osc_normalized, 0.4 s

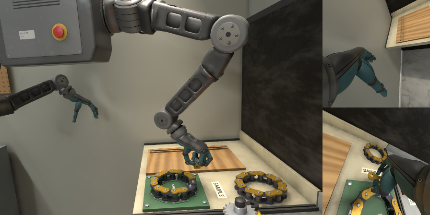R 65 -451 80, 4 -2 -100, -23 -97 1, 8, tips 17 31 107, 18 63 108, 7 45 63, -10 43 55. L 352 121 209, -1 -1 -100, -71 71 0, 96, tips 15 12 123, 21 -106 124, 4 -106 125, -13 -107 122. Base. Camera -713 -439 456, 97 14 -18, 14 -99 -5

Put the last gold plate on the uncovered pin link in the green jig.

[-0.346, 0.126, -0.087, 0.003, -0.002, -0.095, 1.00, 0.000, 0.000, 0.000, 0.000, 0.000, 0.000, 0.000, 0.000, 0.000, 0.000, 0.000, 0.000, 0.000, 0.000, 0.000, 0.000, 0.000, 0.000, -1.00, 0.000, 0.000, 0.000, 0.000, 0.000, 0.000, 0.000, 0.000, 0.000, 0.000, 0.000, 0.000, 0.000, 0.000, 0.000]
